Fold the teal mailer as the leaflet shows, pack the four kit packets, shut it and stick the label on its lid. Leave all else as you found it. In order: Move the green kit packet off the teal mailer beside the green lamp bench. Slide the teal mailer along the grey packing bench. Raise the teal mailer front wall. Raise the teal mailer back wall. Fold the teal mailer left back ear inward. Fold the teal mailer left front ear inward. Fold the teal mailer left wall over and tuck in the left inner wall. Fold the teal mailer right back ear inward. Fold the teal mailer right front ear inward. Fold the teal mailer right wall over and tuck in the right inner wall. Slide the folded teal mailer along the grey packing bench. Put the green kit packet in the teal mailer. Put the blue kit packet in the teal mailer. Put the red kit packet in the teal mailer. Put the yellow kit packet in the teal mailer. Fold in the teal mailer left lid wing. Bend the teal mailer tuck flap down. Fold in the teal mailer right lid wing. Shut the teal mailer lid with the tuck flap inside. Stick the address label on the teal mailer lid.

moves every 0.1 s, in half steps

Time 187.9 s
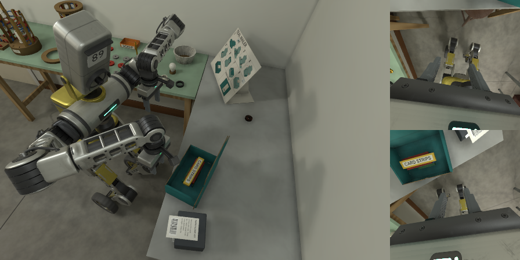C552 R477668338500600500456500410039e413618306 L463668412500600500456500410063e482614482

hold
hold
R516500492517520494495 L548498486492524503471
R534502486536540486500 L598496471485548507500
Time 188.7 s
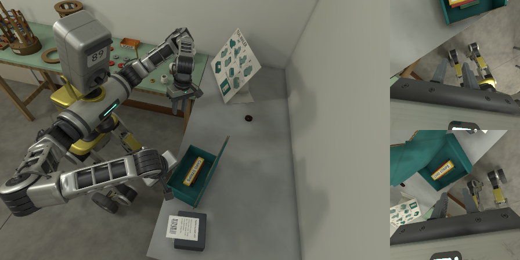C552 R488668333519590539424539447034e408628296 L496667403491598485415484449034e492628481

R539498480550540501500 L615498465477558498500e530534472
R539496480552538503500 L614498463476556496500e529530463
R538496481553536505500 L615498465477556493500e528528454
R537496479553532509500 L613498466476556492500e526526443
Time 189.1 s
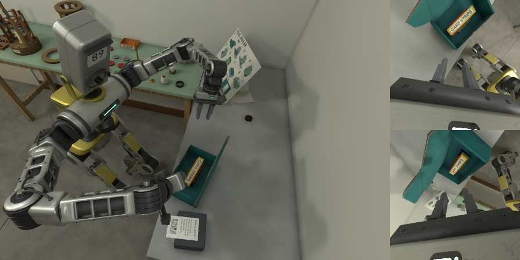C552 R497667328531570565413549489034e408637292 L521666395484595474402482492034e499634473

R535496480552528512500 L606500466476552492500e521524437
R533496481550526511500 L601502465475550490500
R531494482547520511500 L586512467476546489500
R527494483542516511500 L571522469479540490500
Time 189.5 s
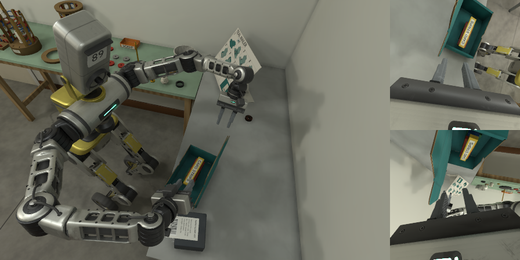C552 R504666324539545580410539522034e411646290 L541668388479591464405490530034e503640458

R525496487539512513500 L562528470479536490500
R528494485545512514500 L541520479486526492500
R535492480554512518500
R535492478559510519500 L503500498499502498500
